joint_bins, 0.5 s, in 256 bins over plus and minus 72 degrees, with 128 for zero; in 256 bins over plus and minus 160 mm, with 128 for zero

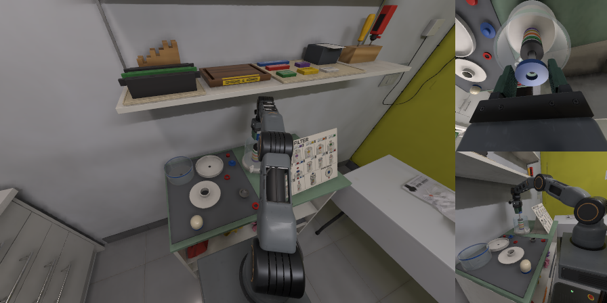R joints 26 54 45 0 82 -25, 610 -263 229, -1 0 -100, -1 -100 0, 57. Torso joints 511. Base. Camera 18 139 744, 69 -25 -68, -33 -94 0

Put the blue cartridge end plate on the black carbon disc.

128 130 137 128 116 128 125 128 128 128 128
